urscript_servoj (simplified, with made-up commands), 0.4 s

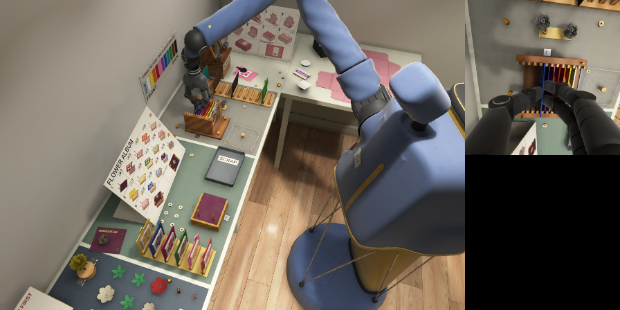R joints -39 136 25 100 -62 31 -29, 740 -497 134, -5 1 -100, -95 32 5, 0, tips 0 -9 176, 15 10 178, -15 9 178. Torso joints 546. Base. Camera 625 655 1204, -2 -62 -78, -100 3 1
servoj([-0.6859, 2.3742, 0.4403, 1.7430, -1.0899, 0.5474, -0.5073])
rq_move(255)
set_thumb([0.000, -0.009, 0.176])
set_index([0.015, 0.010, 0.178])
set_middle([-0.015, 0.009, 0.178])
set_torso([0.546])
set_base([0.000, 0.000, 0.0000])

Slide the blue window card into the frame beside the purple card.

servoj([-0.6877, 2.3734, 0.4399, 1.7419, -1.0869, 0.5448, -0.5074])
set_thumb([0.000, 0.004, 0.170])
set_index([0.015, -0.002, 0.172])
set_middle([-0.015, -0.003, 0.173])
set_base([0.000, 0.000, 0.0006])
